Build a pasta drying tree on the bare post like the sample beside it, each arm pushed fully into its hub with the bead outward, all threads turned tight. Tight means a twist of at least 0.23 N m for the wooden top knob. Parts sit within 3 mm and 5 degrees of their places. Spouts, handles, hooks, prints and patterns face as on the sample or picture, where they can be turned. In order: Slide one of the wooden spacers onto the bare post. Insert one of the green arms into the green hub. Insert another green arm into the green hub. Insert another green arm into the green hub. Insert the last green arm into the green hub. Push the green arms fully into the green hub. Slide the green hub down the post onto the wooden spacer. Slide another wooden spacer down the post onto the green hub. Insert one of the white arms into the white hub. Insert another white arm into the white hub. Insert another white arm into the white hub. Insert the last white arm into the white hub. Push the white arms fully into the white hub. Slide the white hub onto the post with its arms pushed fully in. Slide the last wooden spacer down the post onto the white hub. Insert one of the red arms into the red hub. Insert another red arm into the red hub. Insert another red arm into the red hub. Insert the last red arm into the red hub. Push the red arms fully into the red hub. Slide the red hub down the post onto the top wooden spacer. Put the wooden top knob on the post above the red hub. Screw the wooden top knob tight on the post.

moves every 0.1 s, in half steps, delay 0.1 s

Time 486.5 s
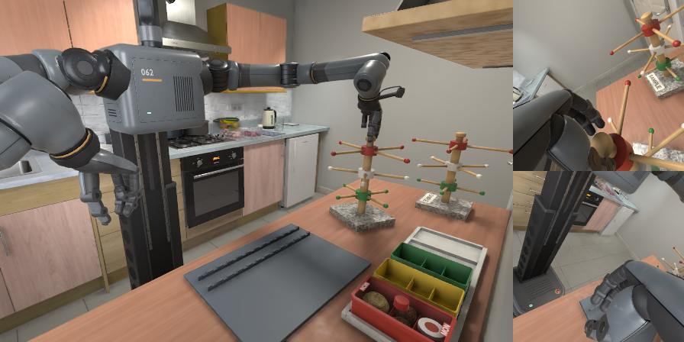C517 R434554360499600500528500596022t517528623i525567625m506566625r487540566e350499363 L601538478502600504452505412043t516483624i526424625m506424625r487460566e532486524

L498498499500502500500i499506500
Lt500495500i499506500m500506500
Lt500496500i499506500m500506500
Lt500496500i499506500m500506500
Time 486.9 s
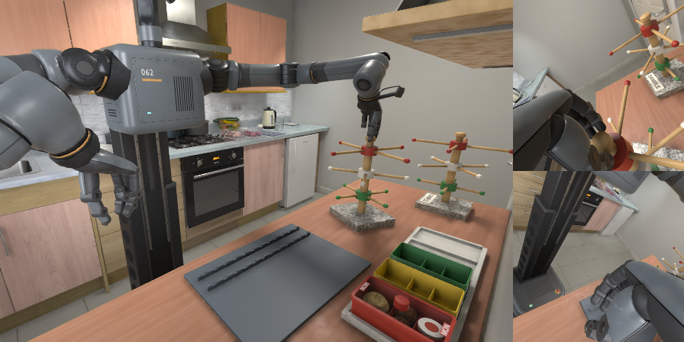C517 R434554360499600500528500596022t517528623i525567625m506566625r487540566e350499363 L601538478503600504451505413028t517477624i525432625m506431625r487460566e532485524

L500500500500502500500t500498500i500501500m500500499
L499500498500516500500t501491498i500506498m500504498r500500499
L499502498501534502500t502482495i499510496m500508496r500500497
L498500499501558504500t502476493i499513496m500512496
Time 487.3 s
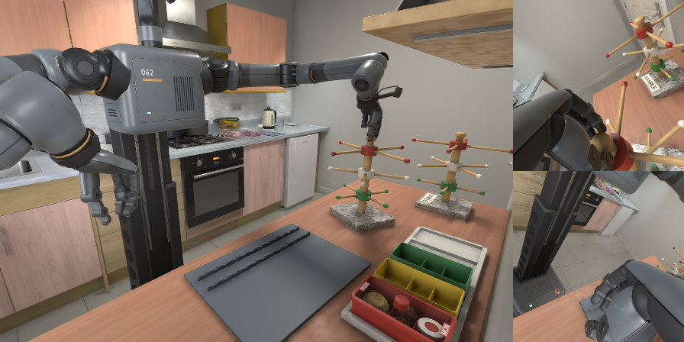C517 R434554360499600500528500596022t517528623i525567625m506566625r487540566e350499363 L601538478503600504444505417026t517475624i525433625m506432625r487460566e532485525

L498500499501580504500r500500497
L498500499503590503500t502478493r500500497
L496500499503590503500r500500497
L496500499501584504500r500500497
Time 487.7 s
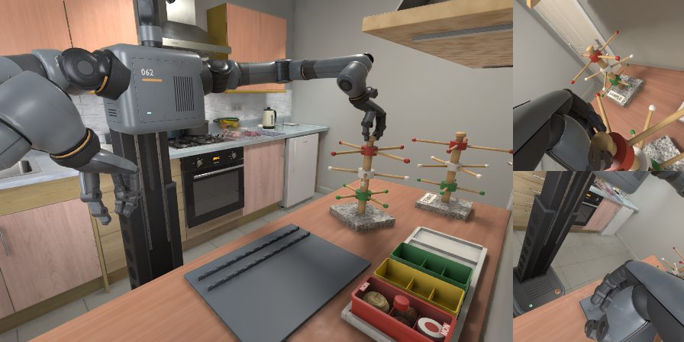C517 R434554360499600500528500596022t517528623i525567625m506566625r487540566e350499363 L601538478502600505405504470024t517474623i525434625m506433625r487460561e525479541

L498500499501574502500
L498500501501566502500r500499497
L498500501501560504500
L499500498501552504500
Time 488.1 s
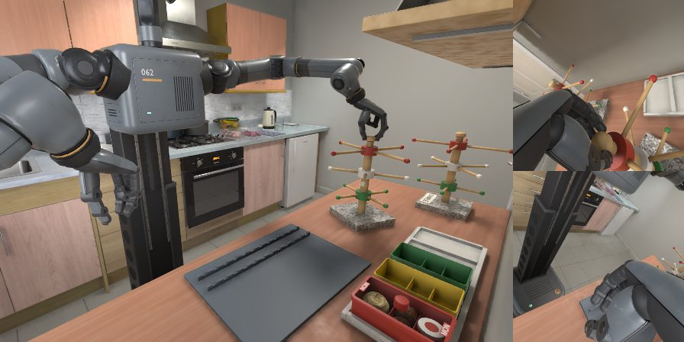C517 R434554360499600500528500596022t517528623i525567625m506566625r487540566e350499363 L601538478503600505402502521024t517474623i525434625m506433625r487459558e520476549

L499500498501544502500r500499499
L498500501500532500500
L500500500500520500500
L499500498501510502500
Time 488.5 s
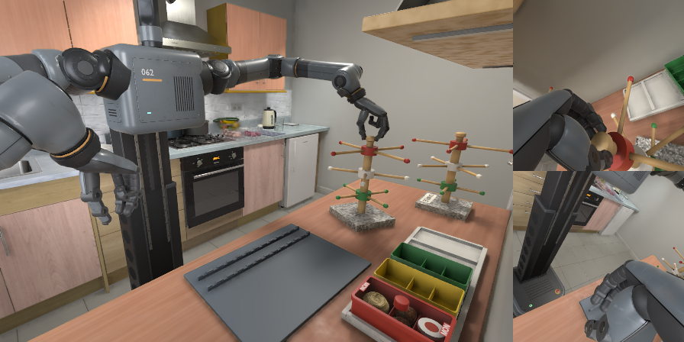C517 R434554360499600500528500596022t517528623i525567625m506566625r487540566e350499363 L601538478504600505410501545024t517474623i525434625m506433625r487458557e518475551

hold
hold
Lt502483496i499509498m500508497
L499500498500498500500t501494499i500503499m500503499
L499500498500496500500t500501500i500499500m500499500
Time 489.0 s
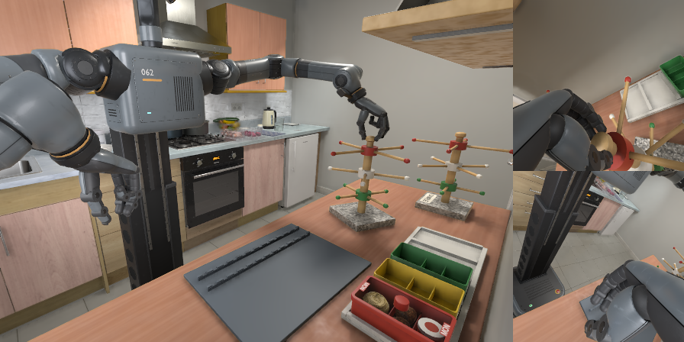C517 R434554360499600500528500596022t517528623i525567625m506566625r487540566e350499363 L601538478504600505411501546024t517475624i525434625m506433625r487458557e518475551

L498500501500492500500t500501500
L498502501500484500500t500501500i500498500m500498500
L500502500500474500500t500502500i500498500m500498500
L500500500500462500500t500505500i501493500m500495500r500501501
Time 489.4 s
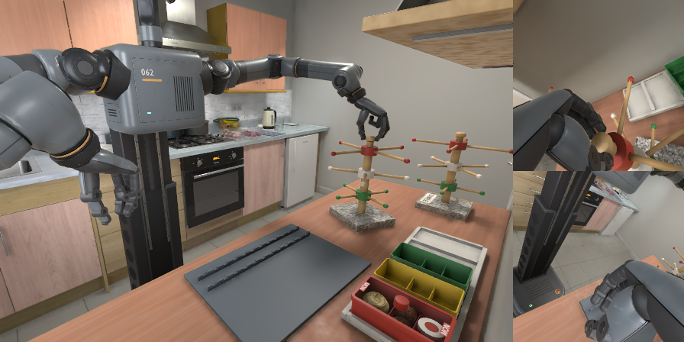C517 R434554360499600500529500596022t517528623i525567625m506566625r487540566e350499363 L601538478504600504408501540028t516477624i525432625m506431625r487458557e518475551

L500498500499452498500t501506500i501491500m500492500r500501505
L502500499499446496500i501494500m500494500r500501505
L502500499499440496500m500497500r500501506
L502500499499430498500r500501505
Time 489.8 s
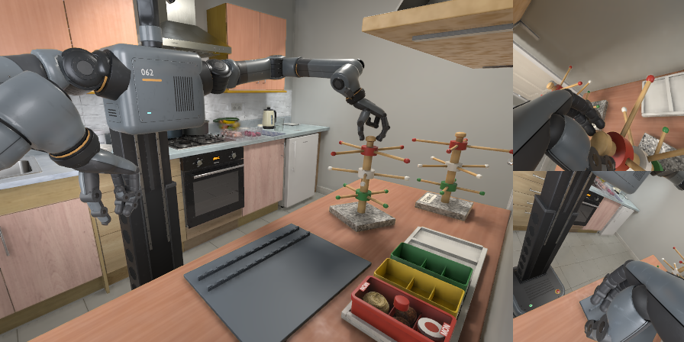C517 R434554360499600500529500596022t517528623i525567625m506566625r487540566e350499363 L601538478503600505400503507042t517482624i526424625m506424625r487459561e521476547

L502500499497422497500m500501500
L502500499497416497500r500500502
L502500499499412496500
L500500500499420498500
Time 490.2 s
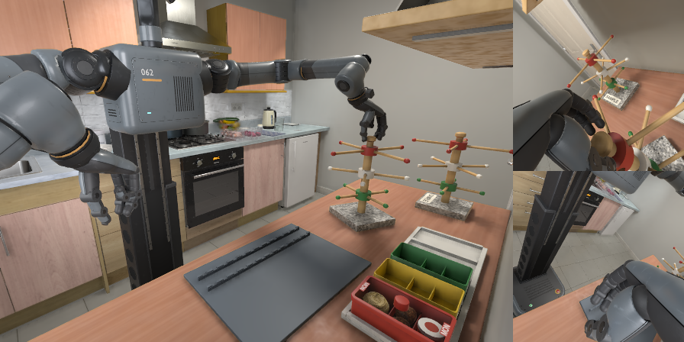C517 R434554360499600500528500596022t517528623i525567625m506566625r487540566e350499363 L601538478503600504412505453043t517483624i526424625m506424625r487460566e527482538

L500500500499432498500
L500500500499452498500
L500500500499472498500
L499500502500486500500
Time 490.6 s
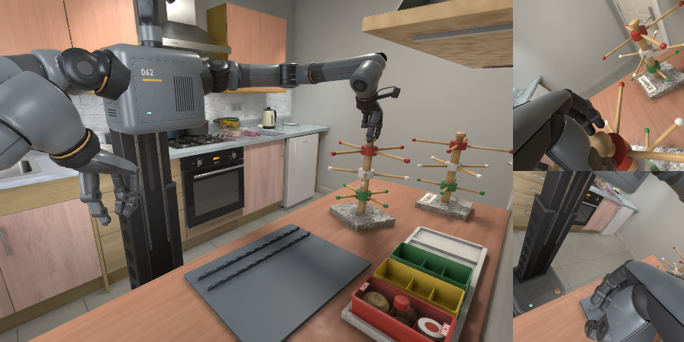C517 R434554360499600500529500596022t517528623i525567625m506566625r487540566e350499363 L601538477503600505448506415042t517483624i526424625m506424625r487460566e532486524

L499500502
hold
hold
Lt500497500i500503500m500503500
L500500500500502500500t500495500i500505500m500506500
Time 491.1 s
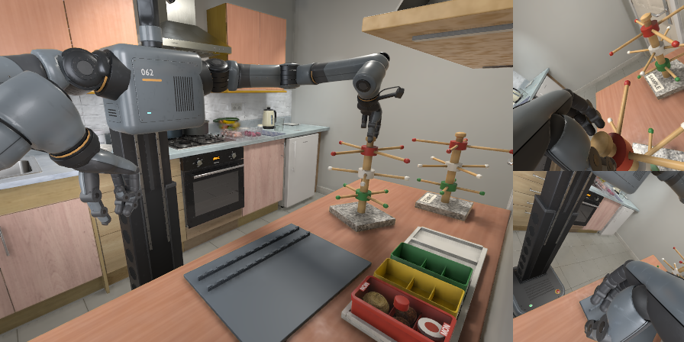C517 R434554360499600500528500596022t517528623i525567625m506566625r487540566e350499363 L601538478503600505451506413042t517483624i526424625m506424625r487460566e532486524

Lt500495500i500505500
Lt500495500i500505500m500506500
Lt500496500i500505500m500506500
Lt500496500i500505500m500506500
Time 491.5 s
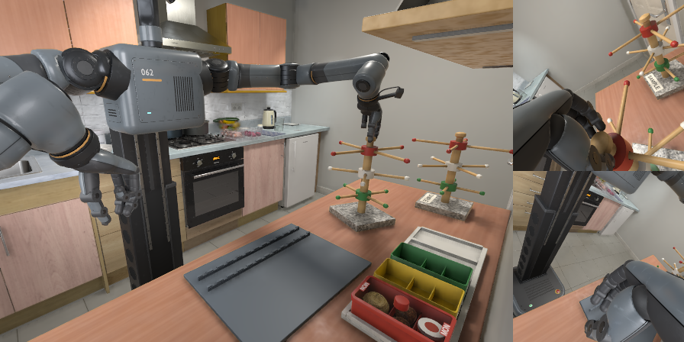C517 R434554360499600500528500596022t517528623i525567625m506566625r487540566e350499363 L601538478503600505451506413031t517478624i526430625m506430625r487460566e532486524

L499498498500504500500t499500500i500505500m500500499
L498500499500516500500t500498500i500501500m500502499
L498500499501532502500t501490498i500505499m500506498r500500499
L498500499503558503500t501481495i499509497m500511496r500500497
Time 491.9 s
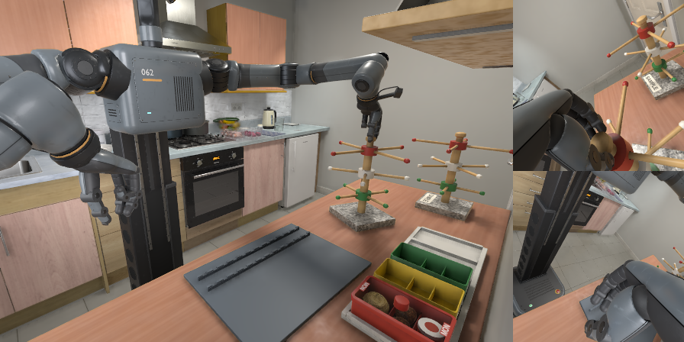C517 R434554360499600500528500596022t517528623i525567625m506566625r487540566e350499363 L601538478503600505444506418027t517476624i525433625m506432625r487460566e531485527

L498500499503582503500t501483495i499508497
L496500499501592504500t501483496i499509498r500500497
L496500501501590504500t502481494i499510497m500511496r500500497
L498498501503582503500t502479494i499511497m500513496
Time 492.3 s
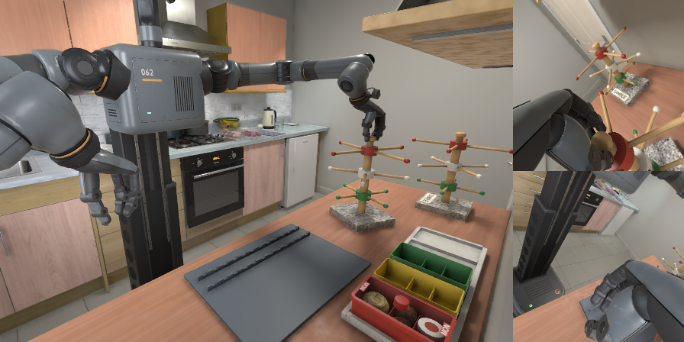C517 R434554360499600500528500596022t517528623i525567625m506566625r487540566e350499363 L601538478503600505407505464025t517474623i525433625m506433625r487460563e525480542

L498498499503574503500t502476492i499512496m500514495r500500497
L498498499501566504500
L498498499501558504500t502476493i499512497r500499497
L498498501501552502500
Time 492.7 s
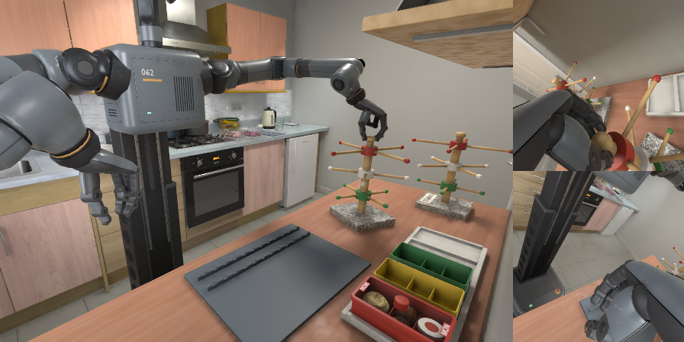C517 R434554360499600500528500596022t517528623i525567625m506566625r487540566e350499363 L601538478503600506401503511024t517474623i525434624m506433625r487460560e521476548

L498498501501546502500
L498498501501532502500r500499499
L500498500501520502500
L500498500501510502500t502478494i499510497m500512496r500499499
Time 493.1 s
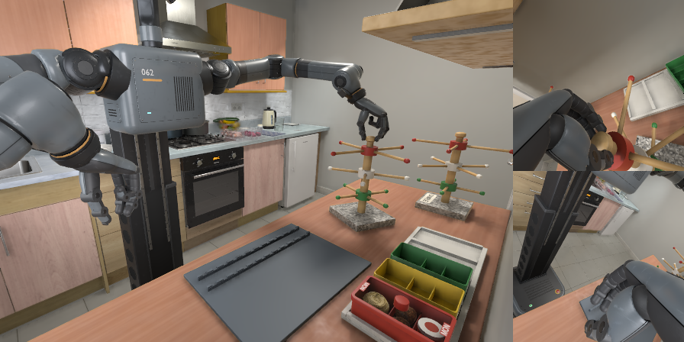C517 R434554360499600500528500596022t517528623i525567625m506566625r487540566e350499363 L601538478504600505410501544024t517475624i525434625m506434625r487458557e518476551

Lt501483495i499508498m500509497r500499499
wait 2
Lt500491498i500504499m500505498
L498498501500498500500t500499500i500501500m500501500
L498498501500496500500t500501500i500499500m500499500
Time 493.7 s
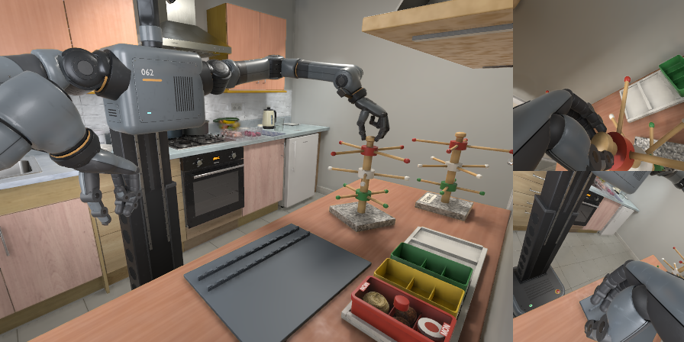C517 R434554360499600500529500596022t517528623i525567625m506566625r487540566e350499363 L601538478503600505412501547025t517476624i525434625m506434625r486457556e518476551

L498500501500492500500t500501500i500498500m500498500
L498500501500484500500t500501500i500498500m500498500
L498500501500474500500t500502500i500497500m500497500
L500500500499462498500t500507500i501491500m500491500r500502504
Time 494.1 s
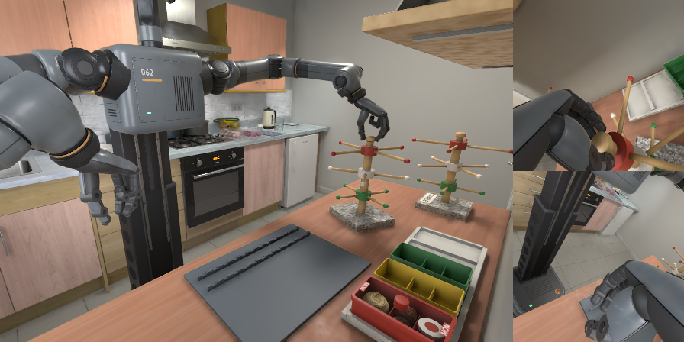C517 R434554360499600500529500596022t517528623i525567625m506566625r487540566e350499363 L601538478503600505408501538030t517478624i525432625m506431625r486457556e519476550

L500502500499454498500t500506500i501492500m500492499r500501505
L501500498499446498500t500503500i500495500m500495499r500501505
L502500499499438496500m500499500r500501506
L502498499497432497500m500501500
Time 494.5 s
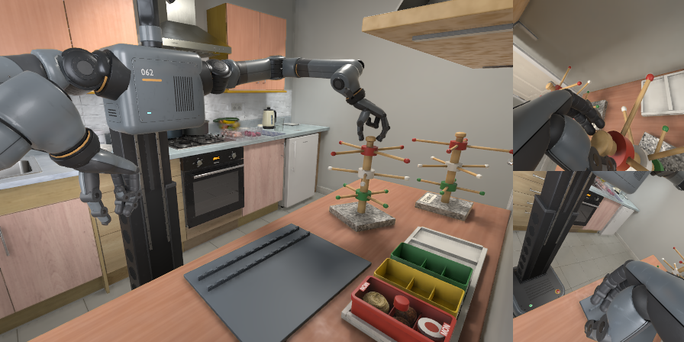C517 R434554360499600500528500596022t517528623i525567625m506566625r487540566e350499363 L601538478503600505400502508043t517483624i526424625m506423625r487458561e521477548

L502500499497424497500r500501504
L502500499499416496500
L502500499499412496500
L500502500499418496500
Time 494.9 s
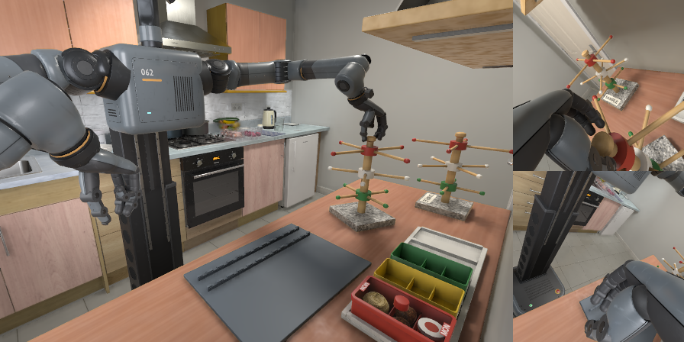C517 R434554360499600500528500596022t517528623i525567625m506566625r487540566e350499363 L601538478503600504411505454043t517483624i526424625m506424625r487460566e527482538

L500502500499432498500
L500500500499452498500
L498500501500470500500
L499500502500486500500
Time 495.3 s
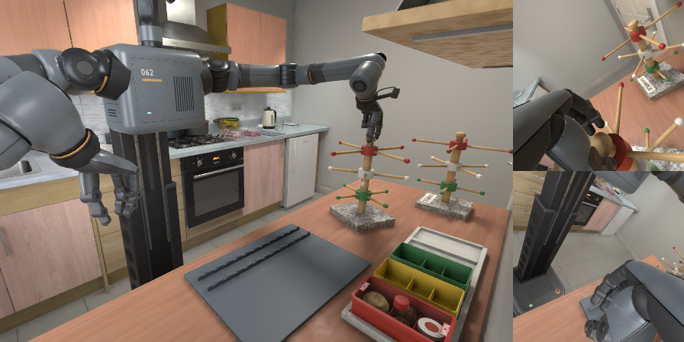C517 R434554360499600500529500596022t517528623i525567625m506566625r487540566e350499363 L601538478504600505445506417042t517483624i526424625m506424625r487460567e532486526

hold
hold
hold
Lt500494500i499505500m500505500
L498500499500502500500
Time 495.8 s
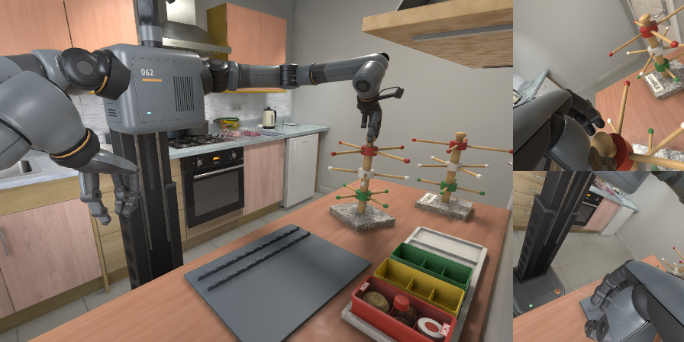C517 R434554360499600500528500596022t517528623i525567625m506566625r487540566e350499363 L601538478503600505451506413042t517483624i526424625m506424625r487460567e532487524

L498498499t500494500i499506500m500505500
Lt500495500i499506500m500505500
Lt500495500i499506500m500505500
Lt500498500i499506500m500505500
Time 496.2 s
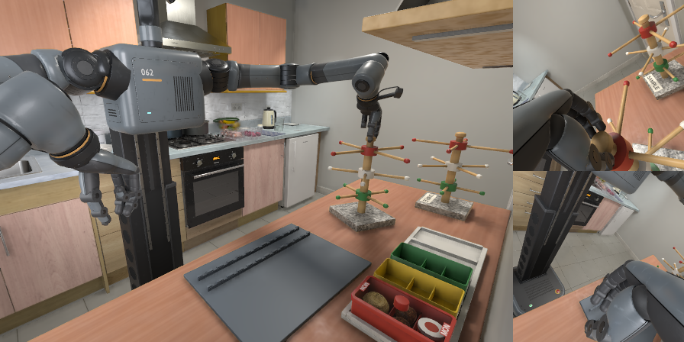C517 R434554360499600500528500596022t517528623i525567625m506566625r487540566e350499363 L601538478503600505450506414029t517476624i526431625m506430625r487460567e532486524

Lt500495499i500503499m500502499
Lt501486496i499507498m500506498r500500498
Lt502477493i499511496m500509496r500500497
Lt502476492i499512496m500510496r500500497
Lt502475492i499513496m500512496r500500497
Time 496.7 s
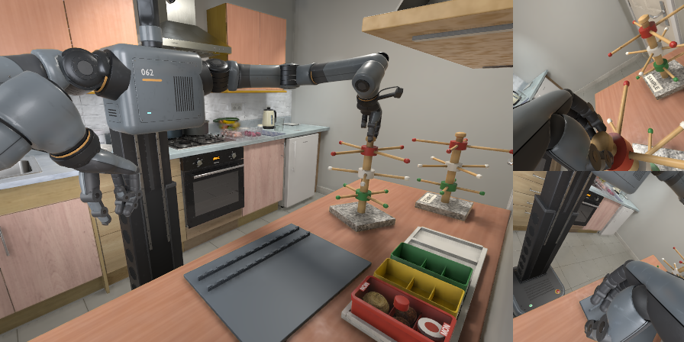C517 R434554360499600500528500596022t517528623i525567625m506566625r487540566e350499363 L601538478503600505450506414025t517474624i525433625m506433624r487460564e532486524

Lr500500497
L500500500500508500500r500500497
L500500500501524502500m500511496r500500497
L498500501501546502500
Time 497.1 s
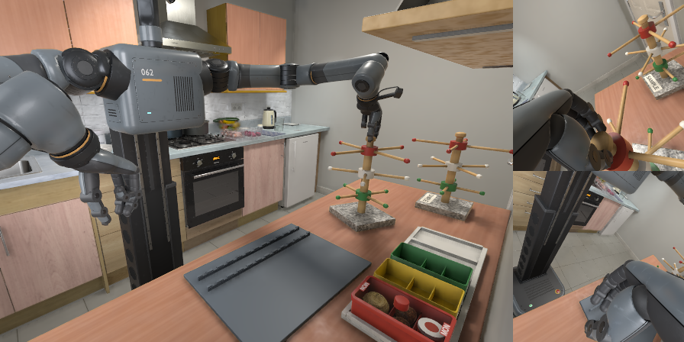C517 R434554360499600500528500596022t517528623i525567625m506566625r487540566e350499363 L601538478503600505448506415024t517474624i525433625m506433625r487460561e532486525

L498500501503572503500r500499497
L498500499503588503500
L498500499503592503500
L498500499502586506500r500499499
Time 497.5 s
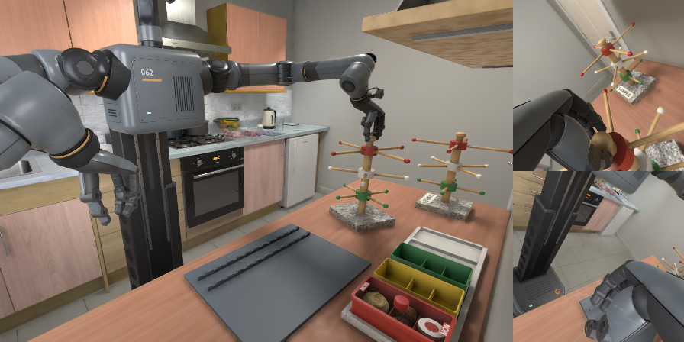C517 R434554360499600500528500596022t517528623i525567625m506566625r487540566e350499363 L601538478504600505410506456024t516474624i525433625m506433625r487459557e526481540

L498502499502578506500
L498502499501570504500
L498500499501562502500
L498500499501556502500
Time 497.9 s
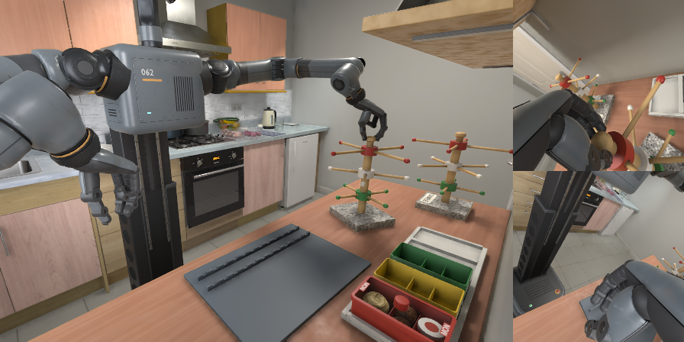C517 R434554360499600500528500596022t517528623i525567625m506566625r487540566e350499363 L601538478503600506400503506024t516474624i525433625m506432625r487458557e521477547

L498500499501550504500
L498500499501538504500
L499500498501526502500
L499500498500516500500
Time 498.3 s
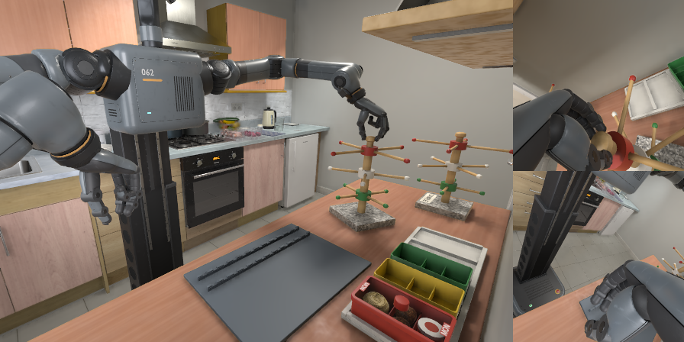C517 R434554360499600500528500596022t517528623i525567625m506566625r487540566e350499363 L601538478503600505409501541024t516474624i525433624m506433625r487458557e518476551

hold
hold
hold
Lt501487497i499506499m500506498
L499500498502498501500t500499500i500501500m500501500
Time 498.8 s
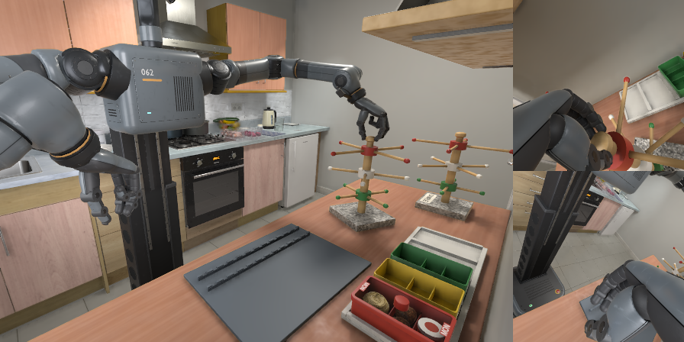C517 R434554360499600500528500596022t517528623i525567625m506566625r487540566e350499363 L601538478504600504412501548024t516474624i525434624m506433625r487458557e518476551

L499500498502494501500t500501500i500499500m500499500
L499500498500492500500t500501500i500498500m500498500
L498502499500482500500t500501500i500497500m500498500
L498500501500472500500t500502500i500497500m500497500
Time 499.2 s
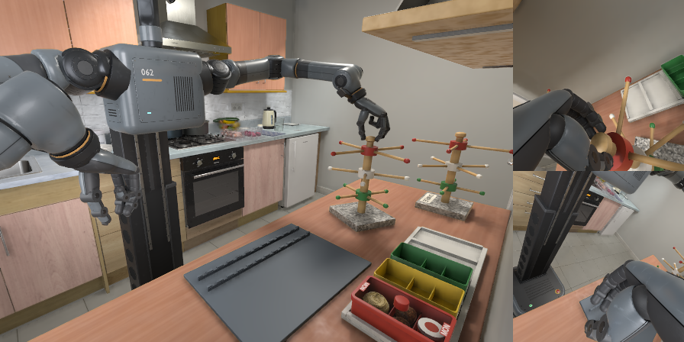C517 R434554360499600500529500596022t517528623i525567625m506566625r487540566e350499363 L601538478503600505409501541029t516477624i525431625m506430625r487458557e518476551

L500500500499462498500t501507500i501493500m500492500r500501504
L500500500499452498500m500492499r500501505
L502500499499444496500t501504500m500496500r500501505
L502498499497436497500i500498500r500501506
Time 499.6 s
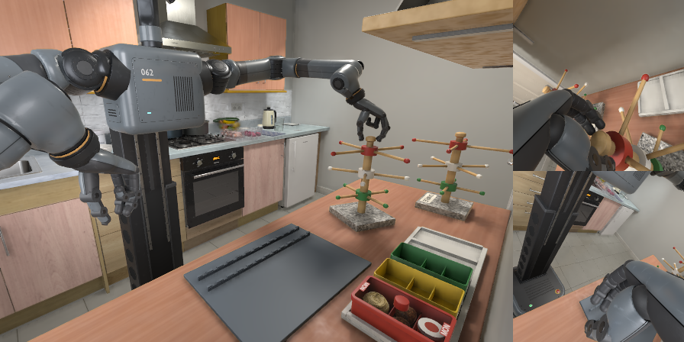C517 R434554360499600500529500596022t517528623i525567625m506566625r487540566e350499363 L600538478503600505401502513042t516483624i526425625m506423624r487459561e520476549

L502500499497428497500m500501500
L502500501499420496500m500501500
L502500501499412496500r500500502
L502500499499408496500
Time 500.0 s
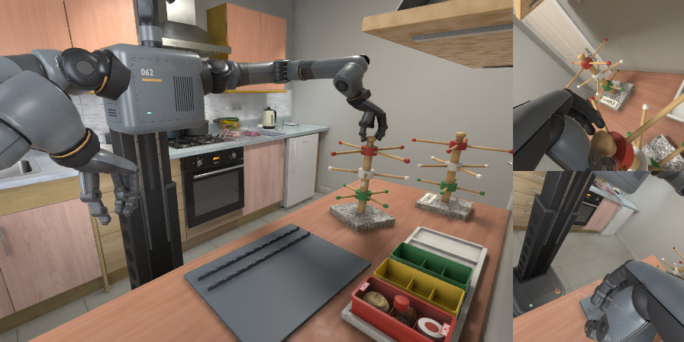C517 R434554360499600500528500596022t517528623i525567625m506566625r487540566e350499363 L601538478503600505409505459043t517483624i526424625m506423625r487460566e525481541

L502500499499414496500
L500500500499428498500
L498502501499450498500
L499502502499470498500
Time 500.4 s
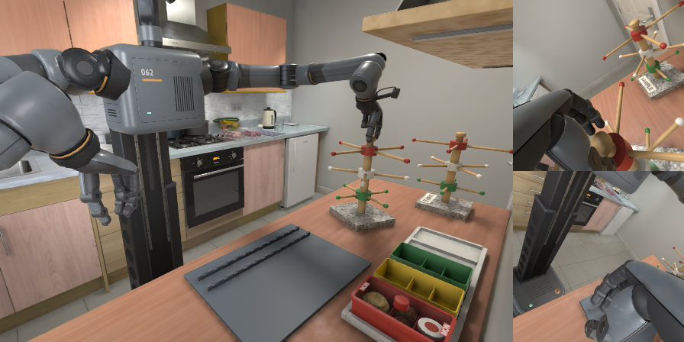C517 R434554359499600500529500596022t517528623i525567625m506566625r487540566e350499363 L601538478504600505450506414043t517483624i526424625m506423625r487460567e532487524

L501500502500486500500
hold
L500500500500500500500
hold
Lt500496500i500503500m500503500
Lt500494500i500505500m500505500
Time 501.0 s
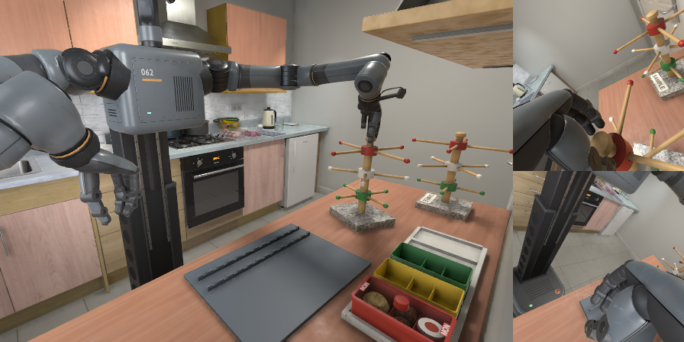C517 R434554360499600500528500596022t517528623i525567625m506566625r487540566e350499363 L601538478504600505456506411043t517483624i526424625m506423625r487460567e532487523

L498498501500502500500t500494500m500505500
Lt500495500i500505500m500505500
Lt500495500i500505500m500505500
Lt500495500i500505500m500505500
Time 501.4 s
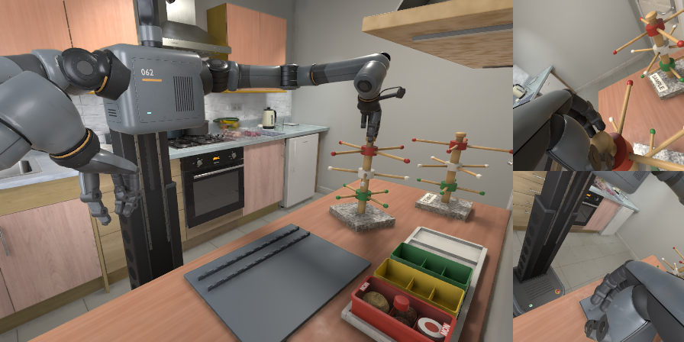C517 R434554360499600500528500596022t517528623i525567625m506566625r487540566e350499363 L601538478504600505455506411031t517477624i526429625m506429625r487460567e532487523

Lt500500499i500502500m500505500
Lt501491498i500504499m500504499r500500499
Lt502482495i499508498m500507497r500500497
L499500498t502475492i499511497m500510495
Lr500500497
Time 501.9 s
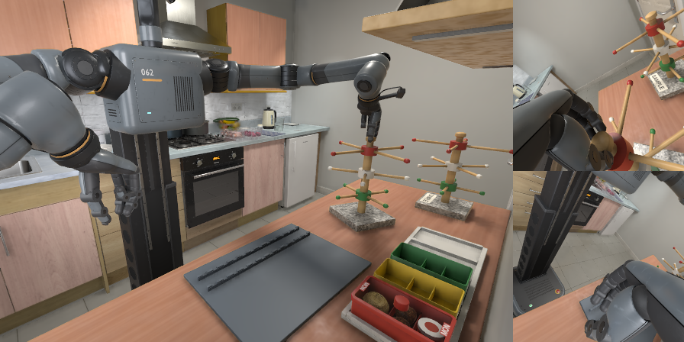C517 R434554360499600500528500596022t517528623i525567625m506566625r487540566e350499363 L601538478504600505455506411025t517474624i525433625m506433625r487460565e532487523

Lt502476493i499512497m500511496r500500497
L500500500500502500500r500500497
L500500500501516502500r500500497
L500500500501534502500
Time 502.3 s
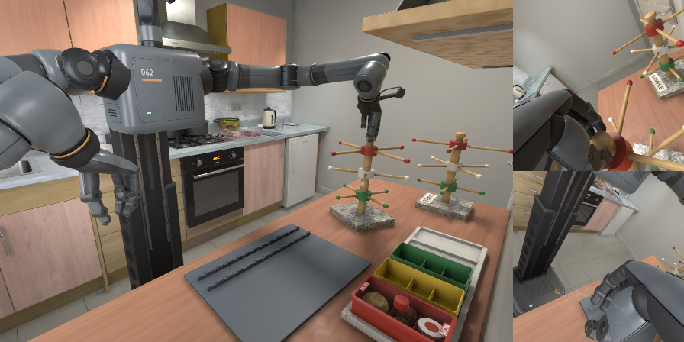C517 R434554360499600500528500596022t517528623i525567625m506566625r487540566e350499363 L601538478503600505451506413024t516473623i525433625m506432625r487460561e532487524

L498500501501562502500r500499497
L498500501503586503500
L498500501504594505500
L498502499504594505500r500499498
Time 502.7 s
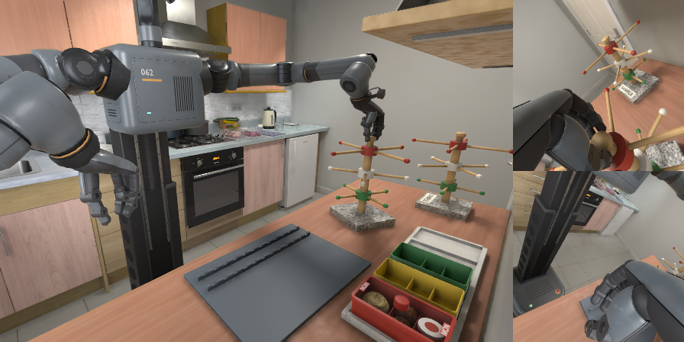C517 R434554360499600500528500596022t517528623i525567625m506566625r487540566e350499363 L601538478504600505416506446024t516473623i525433625m506432625r487459558e529484534

L498502499504586505500
L498500499501578504500
L498502499501570504500
L498500499501562504500
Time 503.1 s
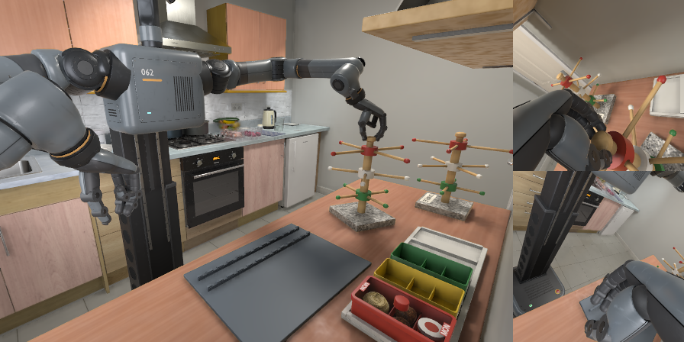C517 R434554360499600500528500596022t517528623i525567625m506566625r487540566e350499363 L601538478504600505400504505024t516473623i525433625m506432625r487458556e522478546

L498500499501554504500
L499500498501546502500
L499500498501534502500
L499500498502522501500
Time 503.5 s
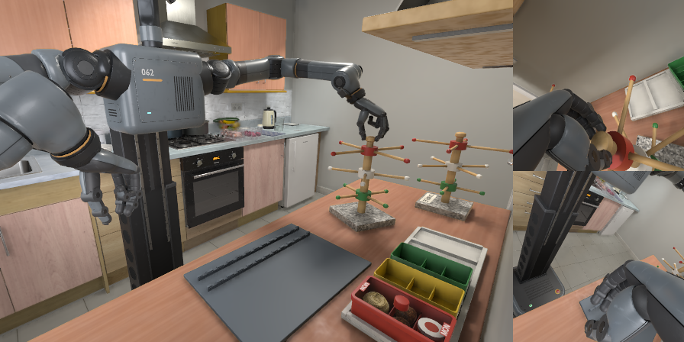C517 R434554360499600500528500596022t517528623i525567625m506566625r487540566e350499363 L601538478504600505409502542024t516474624i525433625m506432625r487458556e518476551

L499500498502510501500
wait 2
Lt502482495i499508498m500509497r500499500
L499500498500498500500t501494499i500503499m500503499
L499500498500496500500t500501500i500499500m500499500r500501500
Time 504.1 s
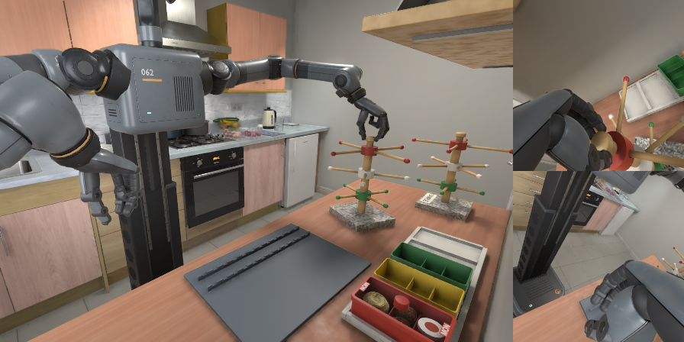C517 R434554360499600500528500596022t517528623i525567625m506566625r487540566e350499363 L601538478504600505412501548024t516474624i525433625m506433625r487458556e518476551

L499500498500492500500t500501500r500501500
L498500499500482500500t500501500i500498500m500498500
L498500499500472500500t500501500i500497500m500498500
L499502498500460500500t501505500i501494500m500495500r500500502
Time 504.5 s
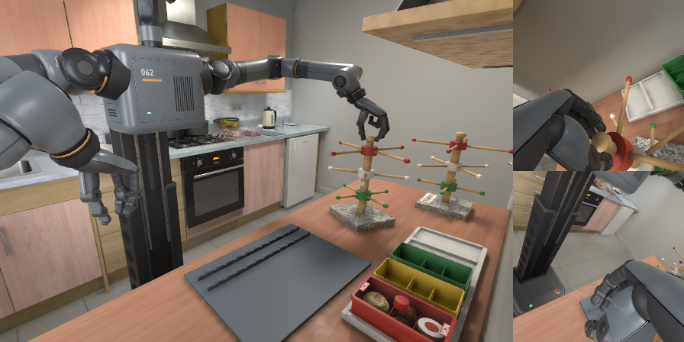C517 R434554360499600500529500596022t517528623i525567625m506566625r487540566e350499363 L601538478504600505409502542029t515476624i525432625m506430625r487458556e518476551

L500502500499452498500t501507499i501493500m500492499r500501505
L502498499499444496500m500493499r500501507
L502498501499436496500t501503500m500498500
L502500499497428497500r500500505
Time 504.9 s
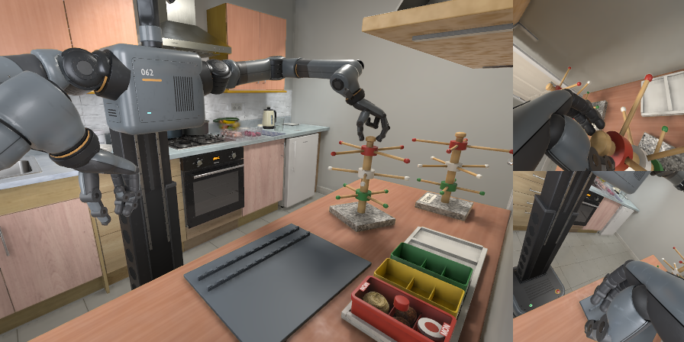C517 R434554360499600500529500596022t517528623i525567625m506566625r487540566e350499363 L601538478504600505400503508042t516482623i526425625m506423624r487459561e521477548

L502500499497420497500
L502500501499412496500
L502500501499408496500r500500501
L502500499499416496500t500499500
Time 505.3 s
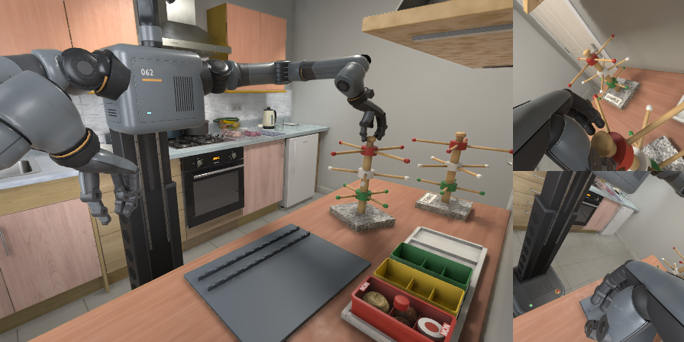C517 R434554360499600500528500596022t517528623i525567625m506566625r487540566e350499363 L601538478504600505417506444043t517483624i526424625m506423625r487459566e529484534

L500500500499428496500
L498502501499448498500
L498502501500468500500
L500500500500486500500
